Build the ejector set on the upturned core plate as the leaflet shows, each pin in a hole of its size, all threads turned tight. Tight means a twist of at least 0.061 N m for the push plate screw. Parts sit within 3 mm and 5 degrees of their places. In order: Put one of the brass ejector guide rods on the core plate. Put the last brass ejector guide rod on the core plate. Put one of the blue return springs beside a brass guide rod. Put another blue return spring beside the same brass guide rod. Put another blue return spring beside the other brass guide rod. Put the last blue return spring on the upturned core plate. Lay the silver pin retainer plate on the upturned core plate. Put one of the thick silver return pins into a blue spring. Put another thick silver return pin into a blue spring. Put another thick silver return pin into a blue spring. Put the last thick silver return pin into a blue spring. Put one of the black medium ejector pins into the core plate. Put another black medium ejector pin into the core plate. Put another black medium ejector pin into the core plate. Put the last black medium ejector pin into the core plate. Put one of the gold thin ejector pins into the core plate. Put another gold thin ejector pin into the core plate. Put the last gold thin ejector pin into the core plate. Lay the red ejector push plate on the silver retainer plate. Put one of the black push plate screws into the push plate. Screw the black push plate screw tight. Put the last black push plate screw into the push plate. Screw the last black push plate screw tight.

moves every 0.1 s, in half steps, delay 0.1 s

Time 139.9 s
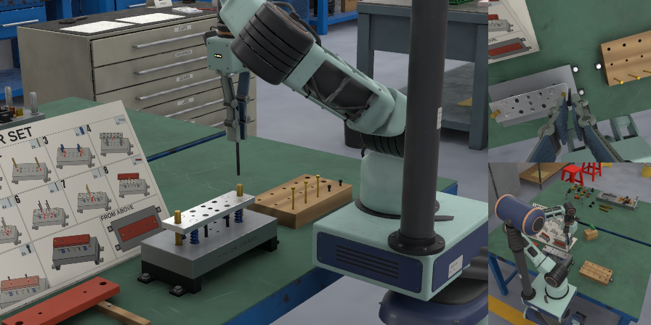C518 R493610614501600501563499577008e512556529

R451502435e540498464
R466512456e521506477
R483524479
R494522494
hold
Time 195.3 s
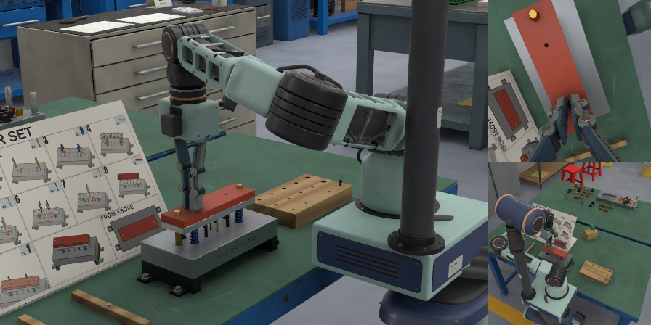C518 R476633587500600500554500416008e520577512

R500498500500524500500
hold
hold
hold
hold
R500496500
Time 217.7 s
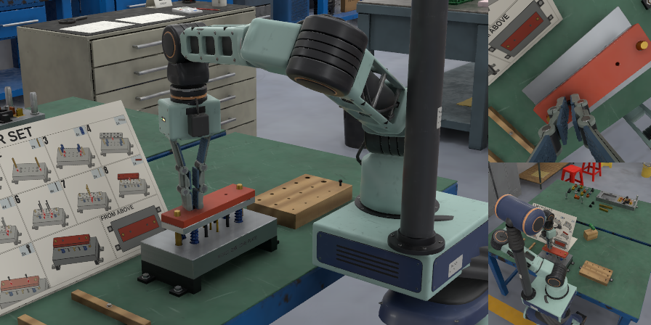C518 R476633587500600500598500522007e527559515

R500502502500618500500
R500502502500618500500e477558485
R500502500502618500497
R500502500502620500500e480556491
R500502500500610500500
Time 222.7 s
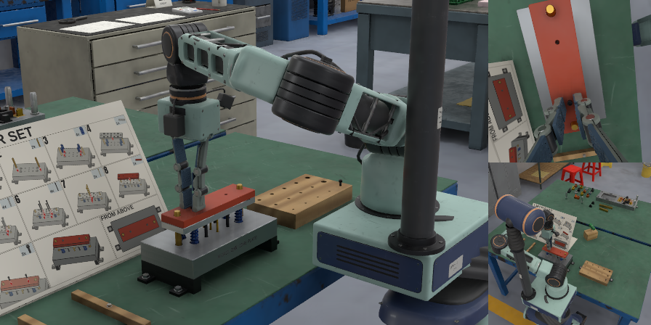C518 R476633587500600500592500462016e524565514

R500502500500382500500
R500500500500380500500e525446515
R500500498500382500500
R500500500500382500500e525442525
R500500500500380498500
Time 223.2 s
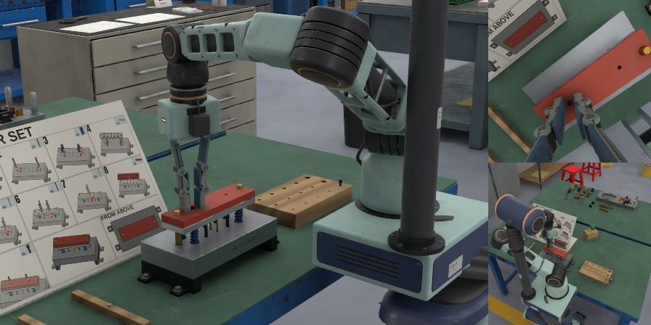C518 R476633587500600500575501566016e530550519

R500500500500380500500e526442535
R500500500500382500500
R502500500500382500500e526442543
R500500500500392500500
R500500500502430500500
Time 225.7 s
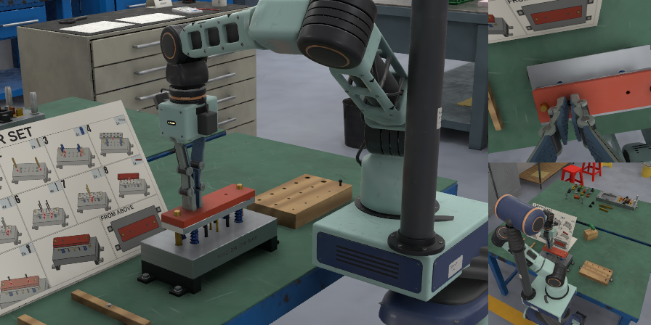C518 R476633587500600500565500576006e531548520

hold
hold
hold
hold
R500500500500522500500e493518490
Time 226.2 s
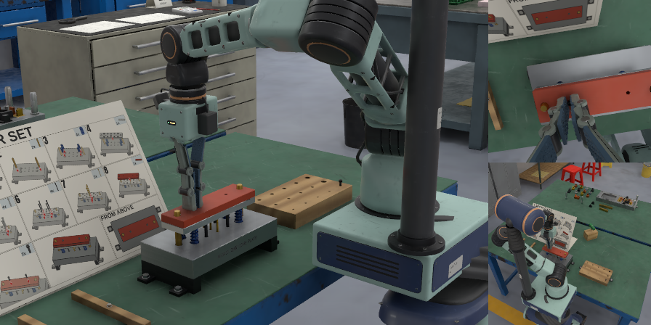C518 R476633587500600500556500583006e532546522

R500500500500542500500
R500500500500532500500
hold
hold
R500500500500502500510
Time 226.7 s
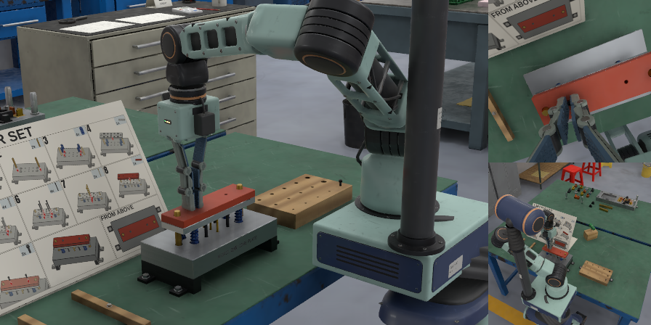C518 R476633587500600499571500570006e531550520

hold
hold
hold
R500498500
R500488500
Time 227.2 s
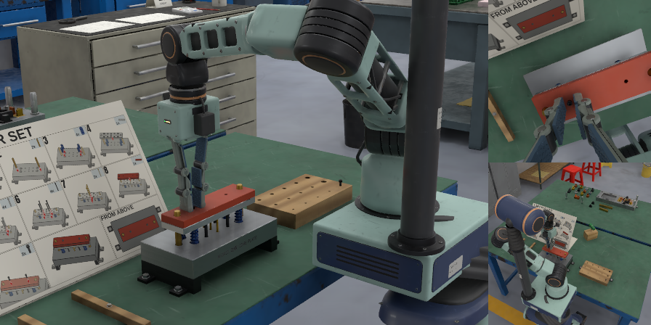C518 R476633587500600499572500570016e531550520

R504474502
R515458515
R526450531500498500500e509478513
R543468552e501478518
R559496567500498498503e495474526
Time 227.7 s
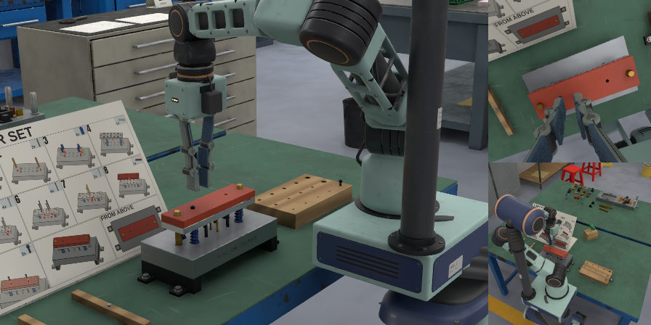C518 R482624593500600500571500570016e533545523

R566512576500498500500e488472533
R566516578500496500500e484472537
R566516578
R568518578502498498500
R566518578502496498500
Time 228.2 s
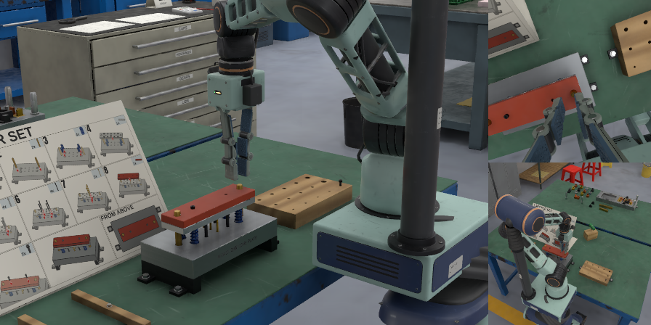C518 R500628614500600499569501572019e529536535

R568518578
R566516578502498498500e478472567
R566516576502498498500e480472573
R566518578502496498500e488470583
R566518578e495470588
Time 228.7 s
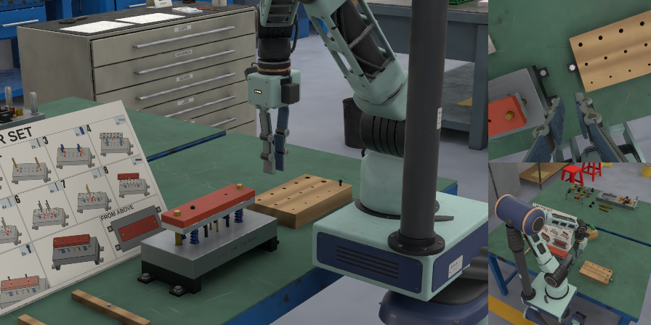C518 R518632635500600499567501574019e525526556

R566516578502498498500e501472592
R566516578502498498500e505474596
R566518578502496500500e509478599
R566518580e511486597
R568518580502498498500e507496594
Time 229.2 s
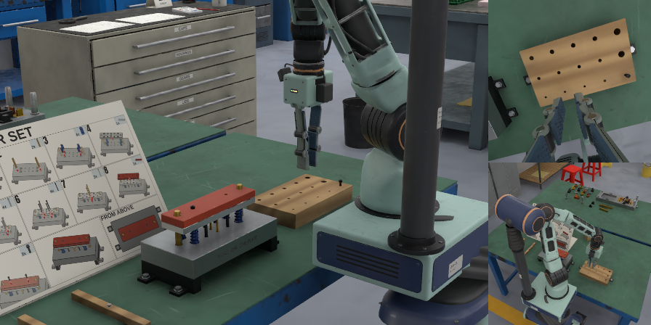C518 R536637656499600499565502576019e527519584

R564518577502498498500e501506592
R560526571502496498500e493514590
R555538563e489522588
R538550544e488524573
R521554525502500500500e487524557
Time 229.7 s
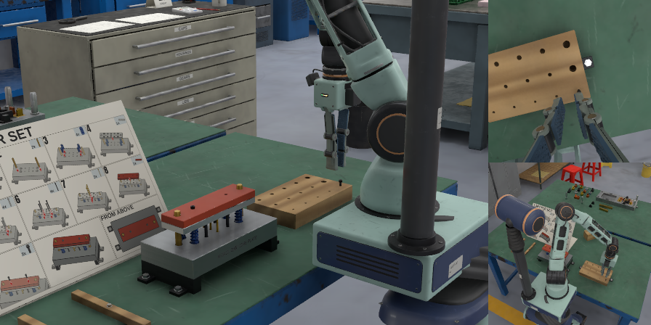C518 R551646673500600499564501577019e526524609

R507546510e488520537
R502532504
R500516500
hold
hold
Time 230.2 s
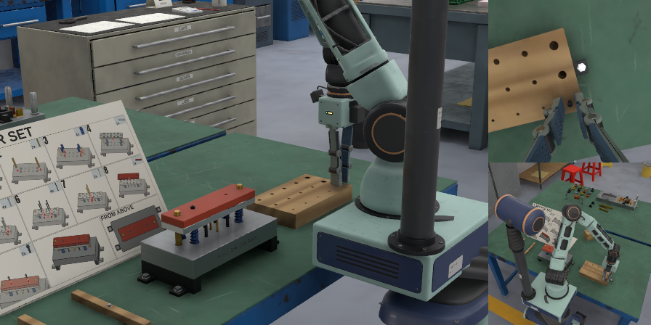C518 R552654675500600499563501577019e524527615

hold
hold
R500500502500500500481
hold
hold
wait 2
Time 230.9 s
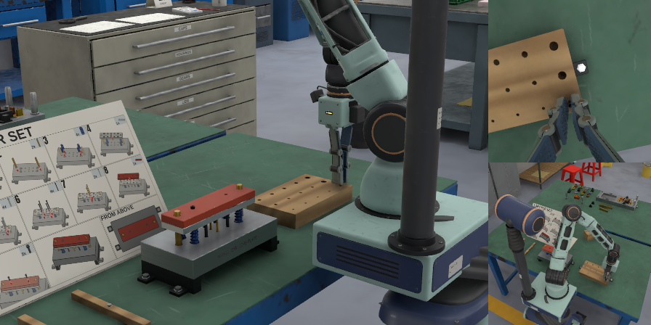C518 R552654675500600499564500577007e524527615

hold
R500496500
R498486498
R494474494
R481460479
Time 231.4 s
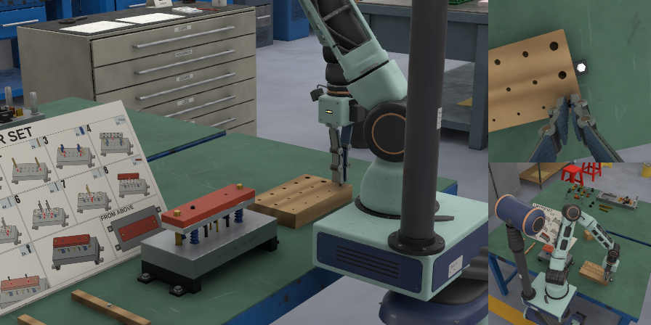C518 R552651675500600500564500577007e525525612

R464450460e512470425
R447456441e513472409
R438466431e517476405
R438472429500500500500e537474412
R440472431e540478418
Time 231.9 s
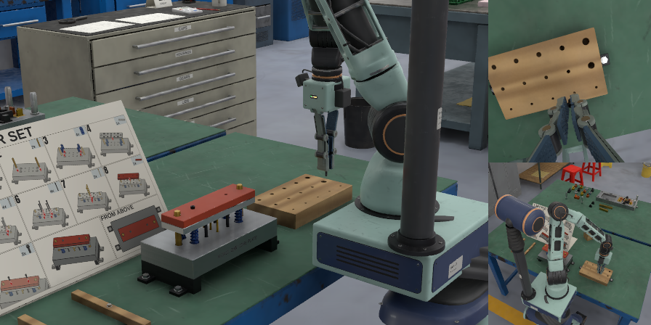C518 R540641661500600500564500577007e531518588

R440472429e520492417
R436472427e499508408
R434472426e489520403
R432470424
R432470422
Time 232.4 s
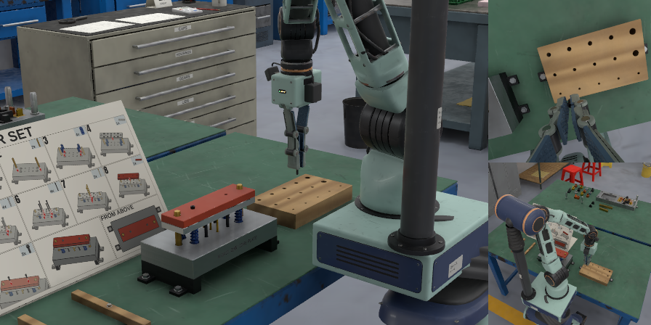C518 R523633641500600501564499577007e532521562

R432470422
R430470422
R430470424
R430470422
R432470422
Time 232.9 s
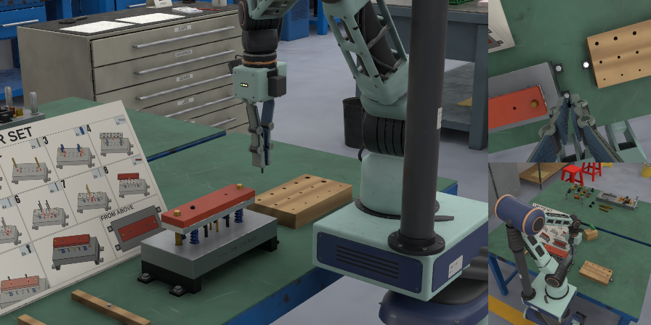C518 R504624620501600501564499577007e534530539

R438478429
R447490441
R462506460
R481520481
R492520496e492506496
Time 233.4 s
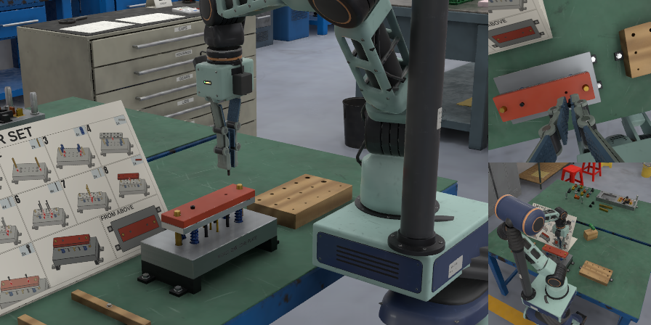C518 R491622604501600500563500577007e536535532

R498510500e494506496
hold
hold
hold
R500510502
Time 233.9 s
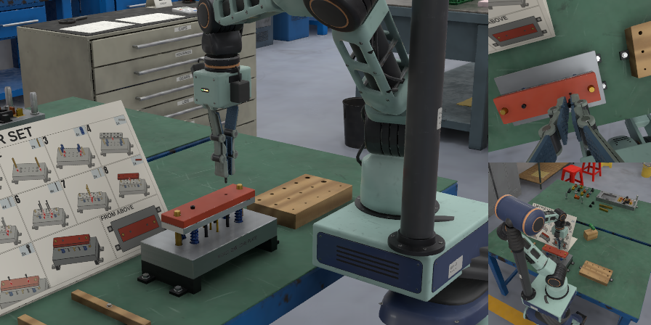C518 R490624604500600499564500577007e535535531

R500520504
R500522504
R500520502
R500518500
R500516500
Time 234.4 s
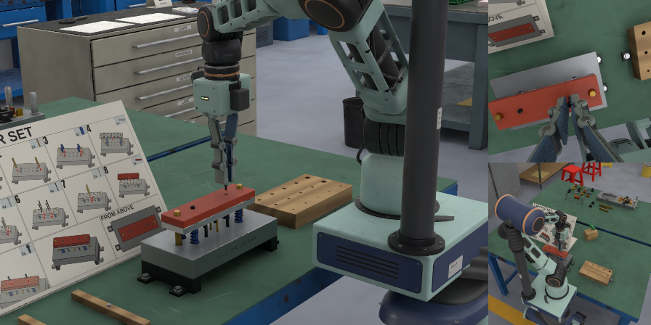C518 R490628605500600499564500577007e533536532

R500510500
hold
hold
hold
R502506500
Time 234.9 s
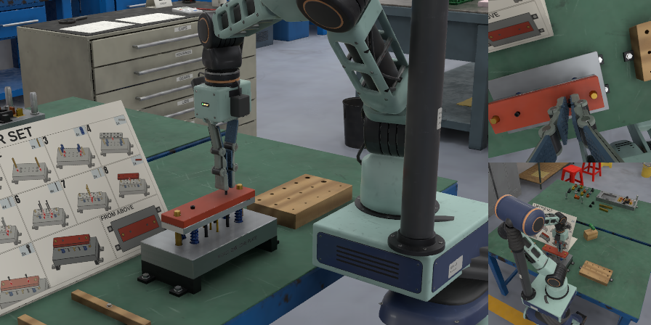C518 R490630605500600499564500577007e533536532

R502512500
R500512500
R500510500500506500508
R500504500500546500500
R502502498500588500500e466554462
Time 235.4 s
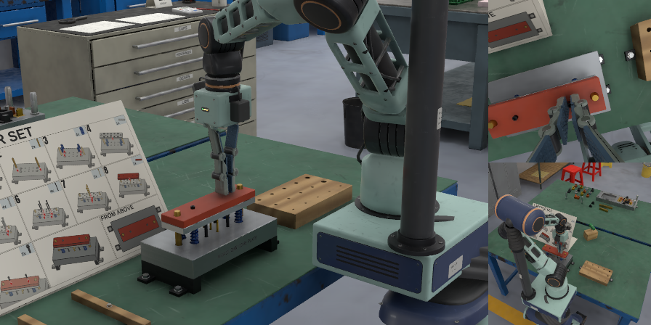C518 R490633605500600499574500567007e531538531

R500500498502606500500
R500500498500610500500
R500500498500610500500e463562474
R500502498500610500500
R500502498500610500500e465564482
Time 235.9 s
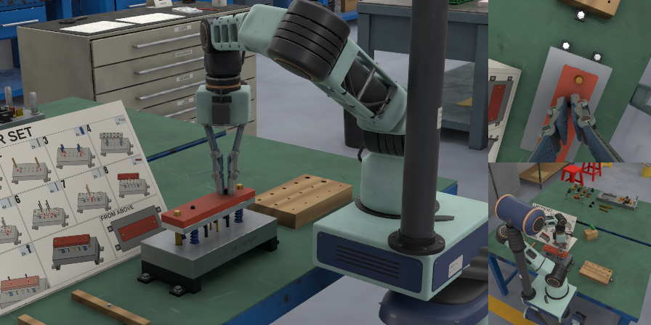C518 R491633605500600500596500471007e520555522

R498500498500612502500
R498500498500608500500
R498500498500602500500e470556494
R498500500500564500500
hold
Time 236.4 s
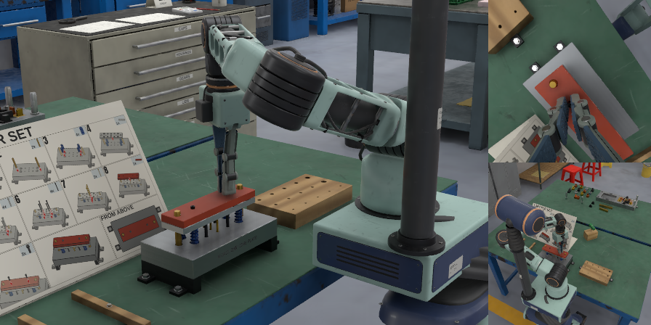C518 R491633605500600500537500407007e513570520

hold
R496500500500500502500
hold
hold
R500500500500500500500
hold
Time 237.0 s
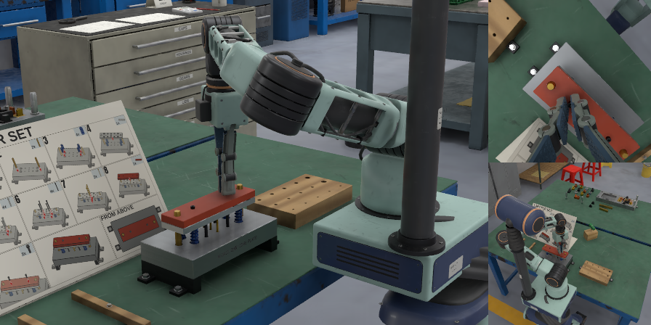C518 R491633605500600500535500406007e513570520

hold
hold
R498500500500448500510
R498500500500398500509e528448505
R500498500500382500500
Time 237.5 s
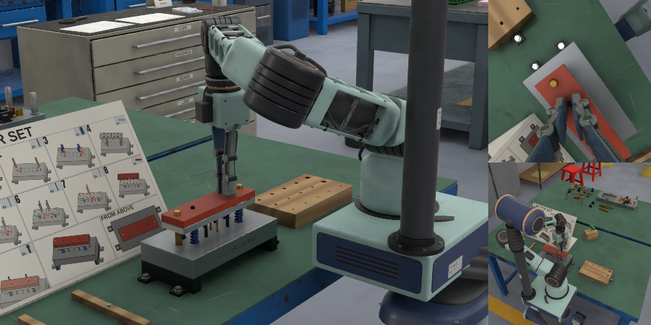C518 R491633604500600499567500426016e516564521

R500500500500382500500
R500500500500380500500e537434516
R500498502500382500500
R500500500500384500500e539438526
R500500500500382500500
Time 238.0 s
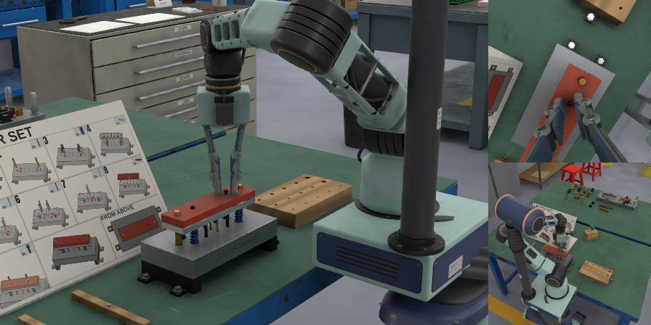C518 R491633605500600499596500527016e526546526

R500500500500380500500
R500498500500380500500e544436542
R500498500500382500500
R500500500500384500500e538450544
R500500500500382500500e521474523
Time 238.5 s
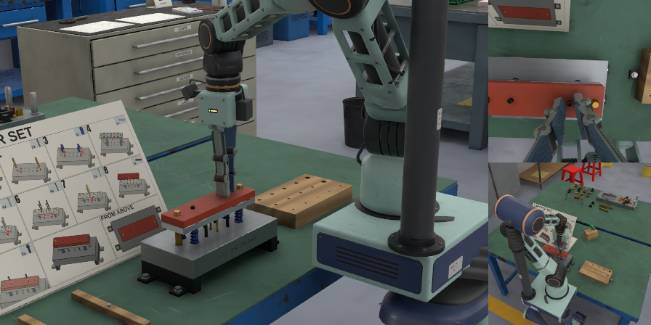C518 R491633605500600499517501599016e537529539

R500500500502382500491e506494502
R500500500500384500500e502498498
R500500500500398500500e498502498
R500500500500482500500
R500500502500570500500
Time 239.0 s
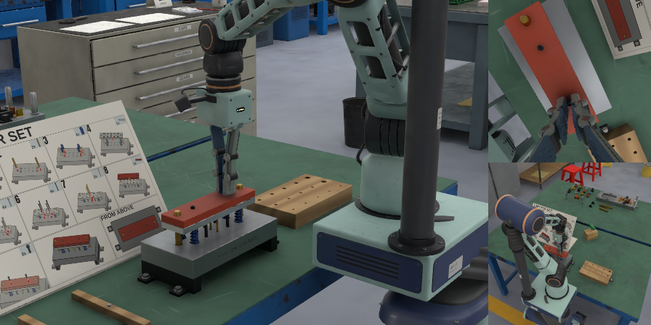C518 R491633604500600499441500581008e537529538

R500500502500610500500
R500500502502620500500
R500500500502620500500e454572452
R500500500502620500500
R500500502500620500500e456572468
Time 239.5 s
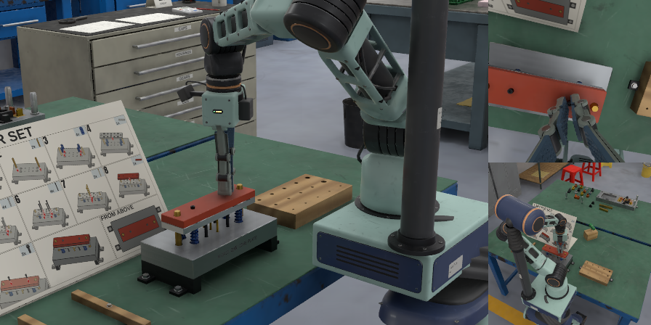C518 R491633604500600500544500590008e526546526

R500500502500618500500
R500500502500618500500e459570478
R500500502502618500500
R500500500502620498500e465570486
R500500500500620500500
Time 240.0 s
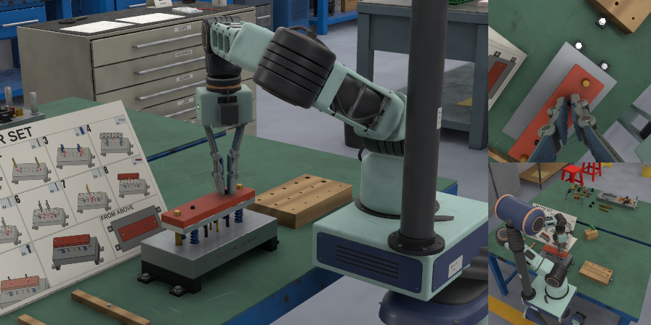C518 R491633604500600500600500499008e515565520

R500500502500618500500e468560496
R500500500500618500500e468566498
R500500500502618500500e484538499
R500500500502612500500
R500500500500566500500e494512500
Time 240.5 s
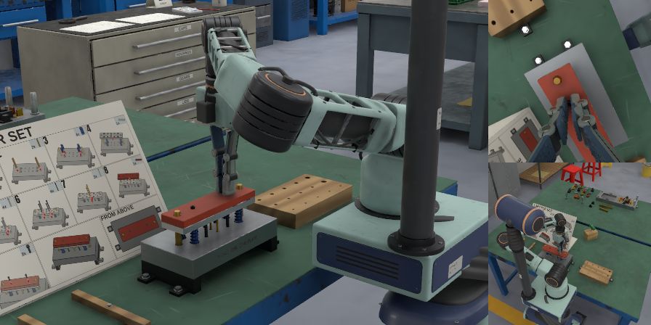C518 R491633604500600500545500411007e509577520

R500500500500524500500
R500500500500504500500
hold
R500500500500490500508
R500500500500450500500
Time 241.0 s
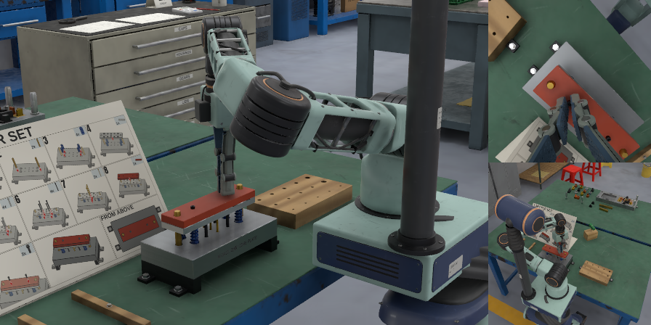C518 R490633604500600500538500407011e509577520

R502500500500406500500
R500500500500384500500e530442502
R500500500500382500500
R500498500500382500500e532440508
R502498500500380500500
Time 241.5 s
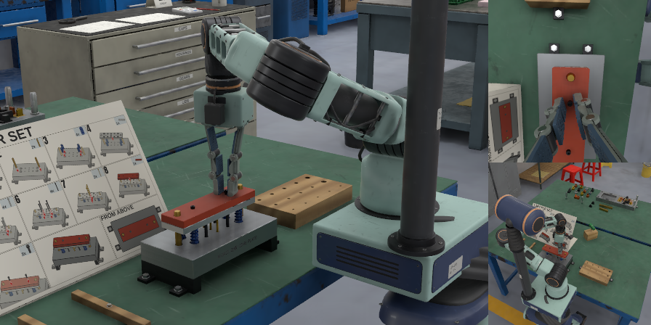C518 R491633604500600499596500472016e515565521

R500500500502380500500e535440516
R500500500500380500500
R500498500500384500500
R500498502500384500500e541438528
R500500500502384500500
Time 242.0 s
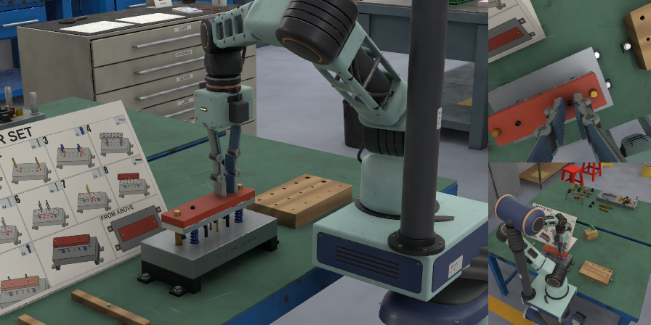C518 R491633605500600499558501581016e527543528

R498500500502382500500
R500500500500382500500e544436548
R500500500500382500492e538446546
R500500500500382500500e526464533
R500498500502400500500e509490511
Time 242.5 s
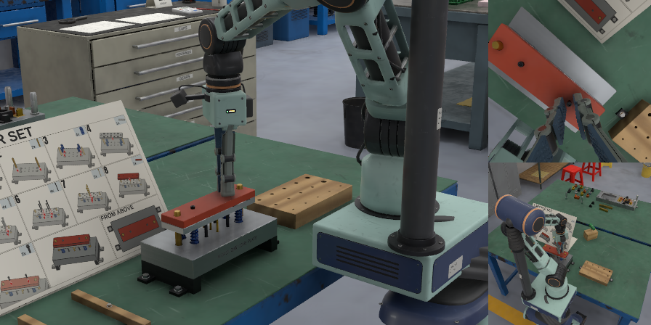C518 R491633605500600499452501588009e538528540

R500500500502482500500
R500498500500570500500
R500498500500610500500
R500500500500616500500e455566450
R500500502502620500500
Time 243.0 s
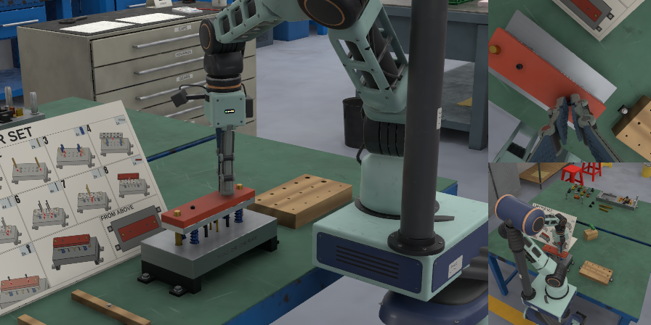C518 R491633604499600499500501600008e531539530

R500500502500620498500
R500500502500618500500e458570468
R500500502502618500500
R500500500502618500500e461572476
R500500502500618500500
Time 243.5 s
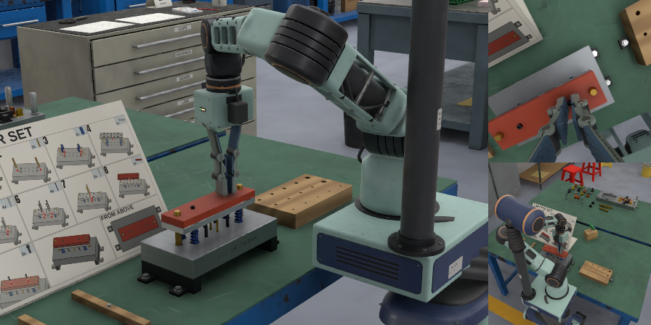C518 R491633604500600500590501543008e519557522

R500500502500618500500e465564488
R500500502502618500500
R500500500502618500500e468568494
R500500500500618500500
R500500502500618500500e482534501
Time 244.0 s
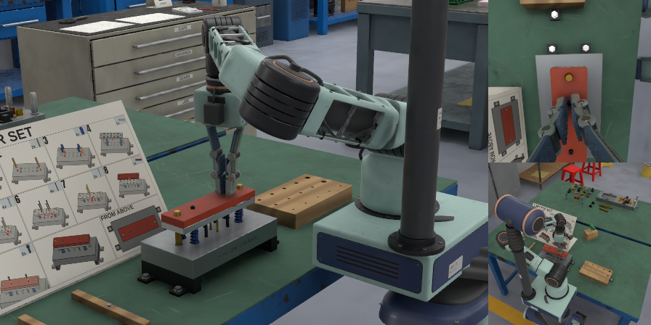C518 R491633604500600499578500437008e510574520

R500500500500610500500e492518502
R500500500500568500500
R500500500500524498500
hold
hold
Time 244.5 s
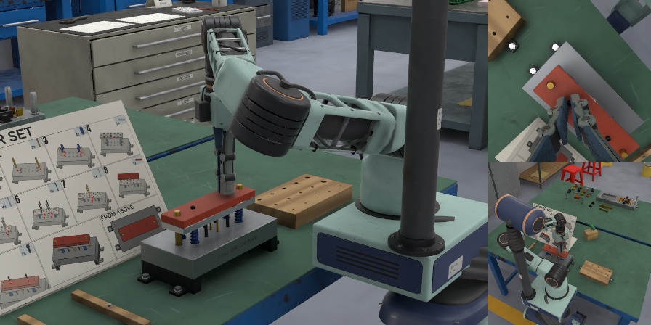C518 R490633604500600499535499406008e509577520

R502500500500450500508
R500500500500400500500e526448497
R500500500500382500500
R500500500500380500500e532440504
R500498500500382500500
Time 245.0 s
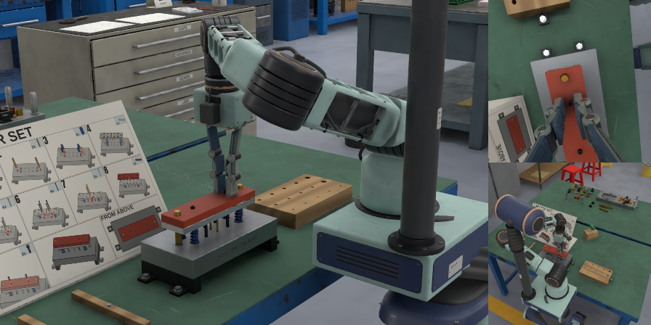C518 R491633604500600500592500462016e515565521

R500498502500382500500e533438512
R500500500500382500500
R500500500500382500500e537436520
R502498500500382500500
R500500500500384500500e540436530
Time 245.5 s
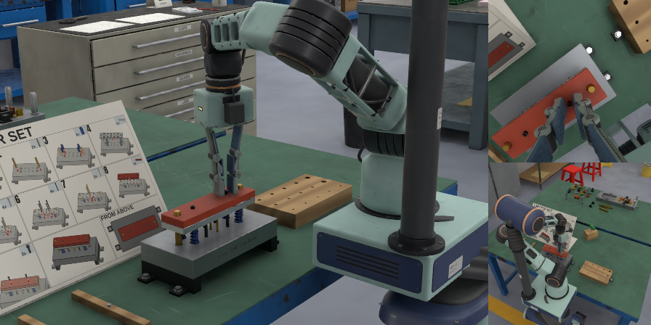C518 R491633605500600500575500566016e525547526

R500500500500382500500
R500498500500382500500e544438540
R500498500500382500500
R500500500502380500492e542444548
R500500500502382500500e526466531
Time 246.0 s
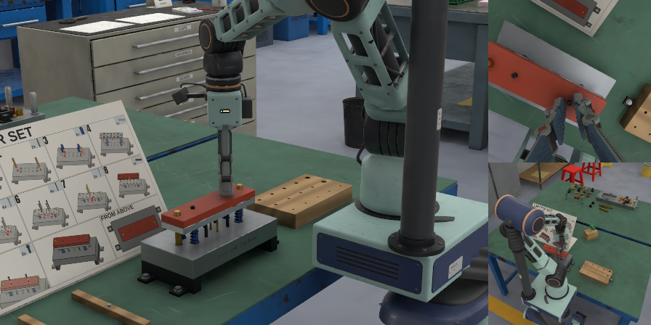C518 R491633605500600499472500596016e537529538

R500500500500400500500e507490510
R500500500500482500500
R500500500500570500500
R500500498500612500500
R500500500500620500500
